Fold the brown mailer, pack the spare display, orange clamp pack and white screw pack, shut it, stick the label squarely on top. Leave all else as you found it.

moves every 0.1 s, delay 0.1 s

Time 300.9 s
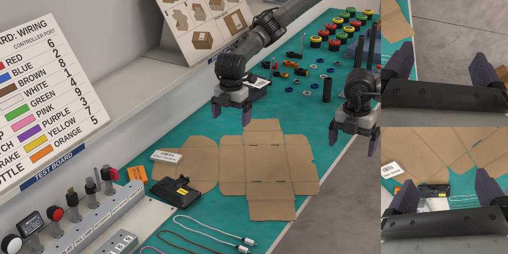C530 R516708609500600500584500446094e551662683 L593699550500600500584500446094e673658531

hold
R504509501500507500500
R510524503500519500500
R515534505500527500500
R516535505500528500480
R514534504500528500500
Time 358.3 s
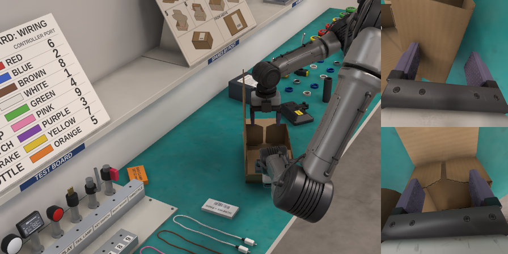C530 R546735647500600500600500496076e619667678 L543737581502571570497570429076e547676472

L502494522492500500500
L503498520491500500482
L503501518491500500500
L502503515491500500492
L502504508492500500500
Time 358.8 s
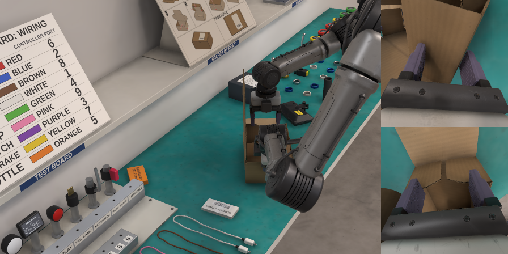C530 R546735647500600500600500496076e619667678 L543734593502581559497559419059e544679486

L502504503492500500494
L502507499490500500500
L502508500488500501492
L502511499486500501500
L502513499484500500490
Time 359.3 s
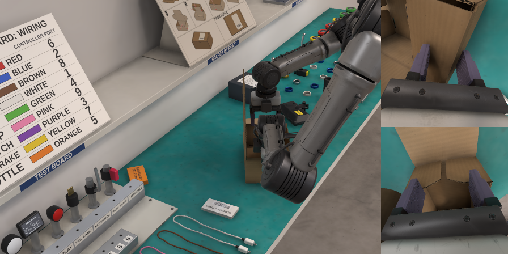C530 R546735647500600500600500496076e619667678 L543737594501592540496540408043e542680497

L502516498483500500490
L502518498483500501500e497500527
L503518496484500501500e498499524
L502516494487500500500
L502510495492500500500
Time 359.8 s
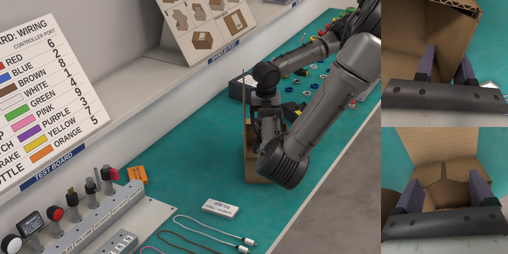C530 R546735647500600500600500496076e619667678 L543744593500600510496510401033e541680509

hold
hold
hold
L502507494497500500500
L502510492494500500500
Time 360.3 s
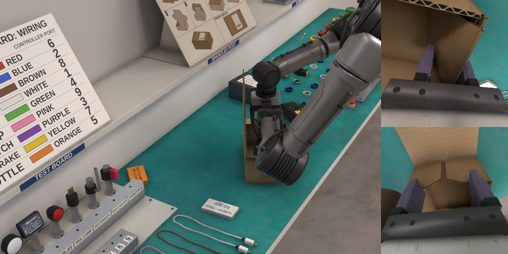C530 R546735647500600500600500496076e619667678 L543746593500600505496505400033e541680511

L502506493
L501499494
L501498495
hold
hold
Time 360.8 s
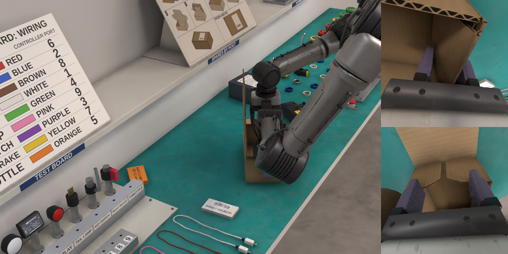C530 R546735647500600500600500496076e619667678 L543747592500600501496501400034e541680512

L501500496499500500473
hold
hold
R506510497
L500501494
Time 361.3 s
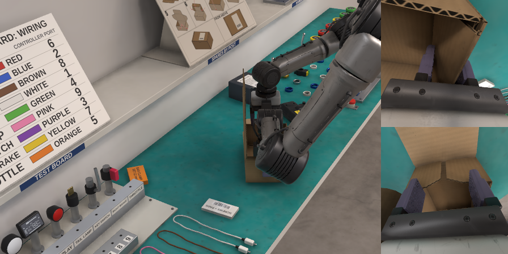C530 R546735647500600500600500496076e619667678 L543747592500600501496501400023e541680512

hold
hold
hold
hold
L501500498500500500496
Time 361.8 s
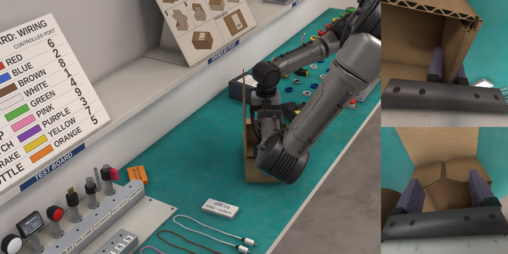C530 R546735647500600500600500496075e619667678 L543747591500600500496500400011e541680511

hold
hold
hold
L501500499500500500497
L501500499500500500497
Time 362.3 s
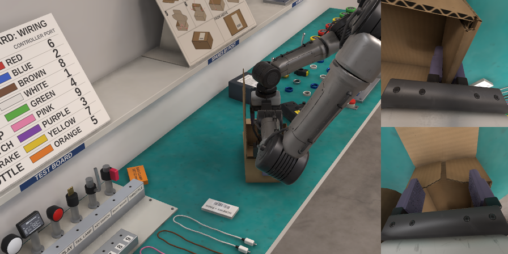C530 R546735647500600500600500496075e619667678 L543747591500600500496500400010e541680511

hold
hold
L502502499
L503504498
L503505498
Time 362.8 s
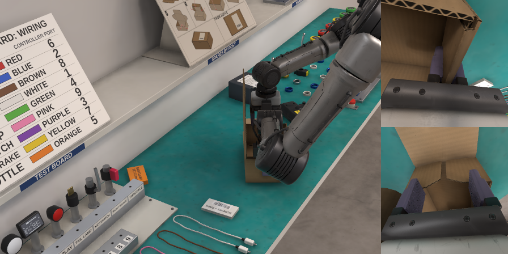C530 R546735647500600500600500496075e619667678 L543747590500600500496500400009e541680512

L504506498
L504507498
L505509497
L506511497
L506513497
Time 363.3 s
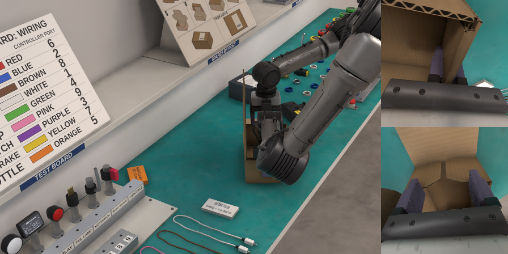C530 R546735647500600500600500496075e619667678 L543748590500600500496500400009e542680511

L507514496
L507515496
hold
hold
hold
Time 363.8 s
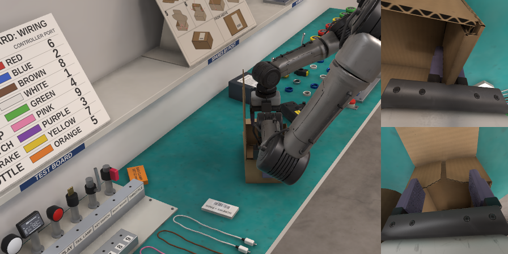C530 R546735647500600500600500496075e619667678 L543749590500600500496500400009e542680512

L506510496
L505507497
L505504498
L504501498
L503498499
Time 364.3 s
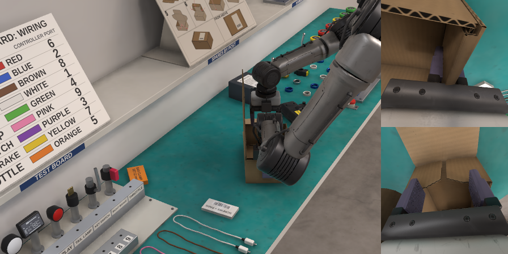C530 R546735647500600500600500496076e619667678 L543749590500600500496500400009e542681511

L502496499500500500508
hold
hold
L501499499
hold
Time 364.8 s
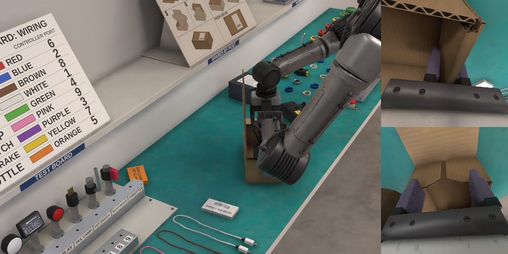C530 R546735647500600500600500496076e619667678 L543748590500600500496500400017e542680512

hold
hold
L502501499500500500490
hold
hold
L502501498
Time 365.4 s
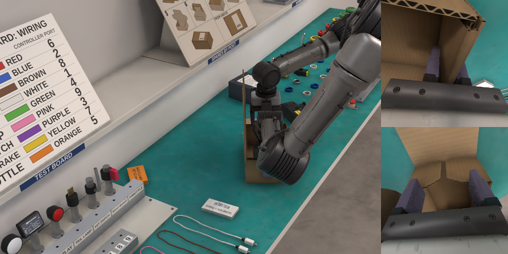C530 R546735647500600500600500496076e619667678 L543748591500600500496500400014e542680511

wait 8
L504501499
hold
hold
L504503499
L505505499
L506508498
L506510498
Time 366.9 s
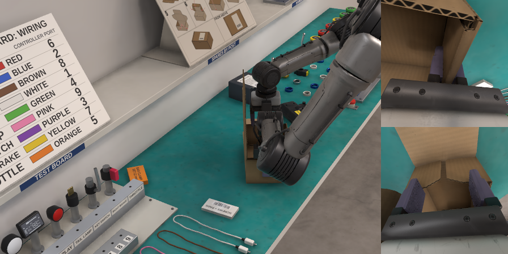C530 R546735647500600500600500497076e619667678 L543748590500600500496500400009e542680511

L507511497e500501500
L507512497
L508514496
L508515496
hold
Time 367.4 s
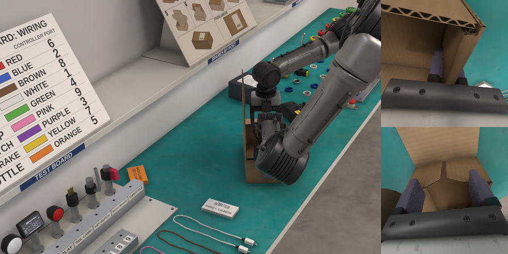C530 R546735647500600500600500497075e619667678 L543749590500600500497500400009e542680512

L508514496
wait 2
R505496507500510500500 L508513496
R504484517500521500460 L508512496
R504485527500528500460
R507496533500532500460
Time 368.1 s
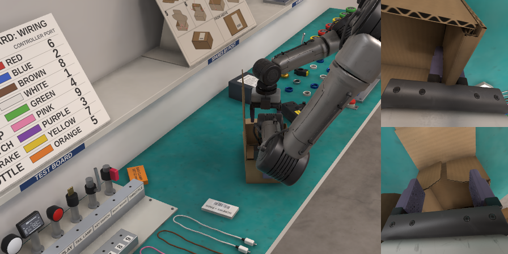C530 R546732650500600500598500482076e621667679 L543749590500600501496501400009e542681511

R510504534500533500460
R510506536500533499460
R509507536500533499460
R507509536500533500460
R504513537500533500465
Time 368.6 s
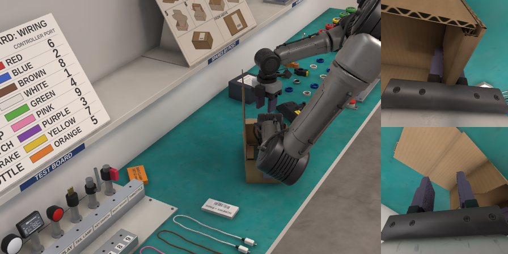C530 R550732671500600500564500423031e629665682 L543749590500600501496501400009e542680511

R501517538500533500500
R498520538501533500500
R496522536501531500500
R496519529500525500500
R498514521500518500500
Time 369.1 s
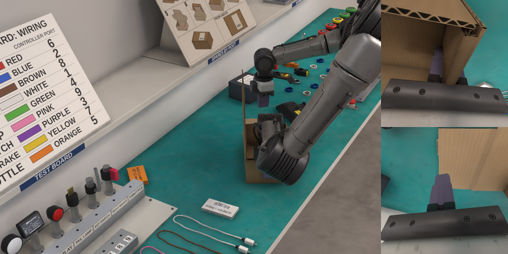C530 R548741690500600500514500401000e625668679 L543749590500600501496501400009e542680511

R500508511501510500500
hold
hold
hold
hold
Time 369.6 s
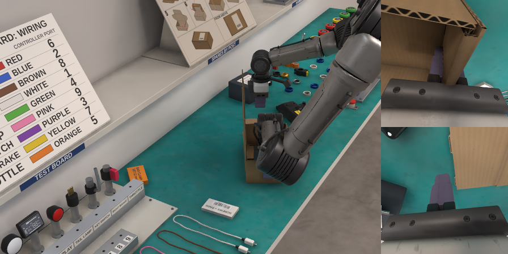C530 R547745696500600500496500400000e621669677 L543749590500600501496501400009e542680511

hold
R504501500
R506501500
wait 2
R503501500
hold
R503503500
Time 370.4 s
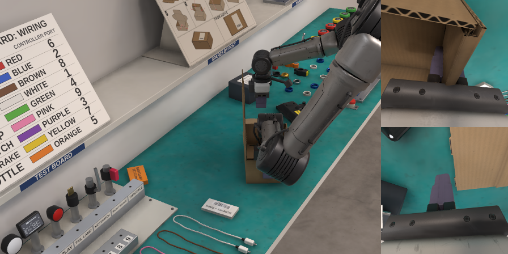C530 R548745696500600500496500400000e622669677 L543749590500600501496501400009e542680511

R502516501500499500500
R502529502500498500500
R502526500
R503515499
R504509499
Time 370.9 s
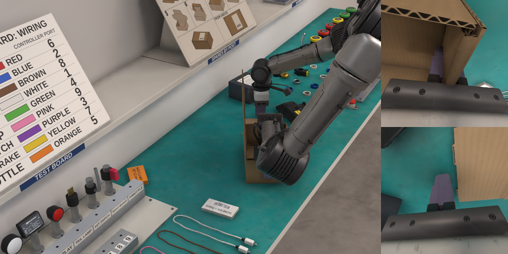C530 R547754697500600500498500400000e617671674 L543749590500600501496501400009e542680511

R503508499
R503506497
R502503495
R502503492
R502503490499500500500
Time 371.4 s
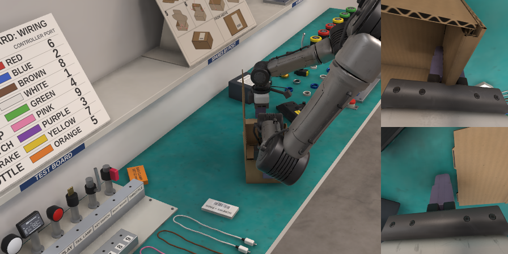C530 R547756696500600501498501400000e616672672 L543749590500600500496500400009e542680511

R503503490
R504503491
hold
R504503496
R504498496501500500500
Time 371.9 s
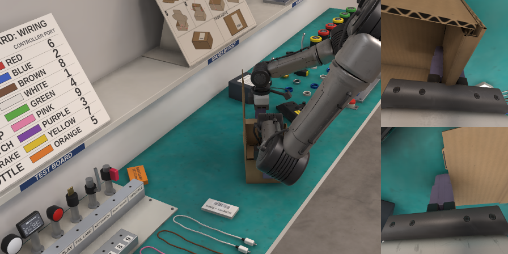C530 R547756694500600501498501400000e617672672 L543749590500600500496500400009e542680511

R504493495502500499500
R504490495503500499500
R504490494503500500500
R504490493503499500500
R503491493503499500500
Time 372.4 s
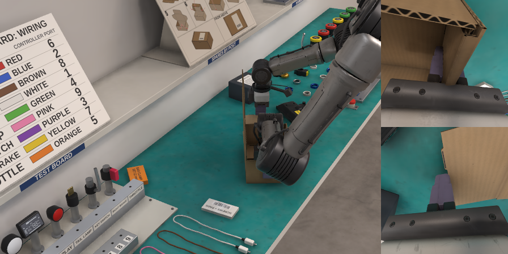C530 R547751693500600507497507400000e620672673 L543749590500600500496500400009e542680511

R503491493
R503491492
R503489490495499499500
R503486488490500499500
R503485484488500500500
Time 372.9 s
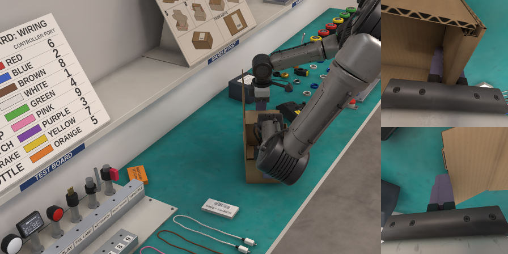C530 R547743690500600503498503400000e623670676 L543749590500600500496500400009e542680511

R503486482487499500540
R503493482485499500540
R503500484482500500540
R504505485480500500540
R503505489481499500540
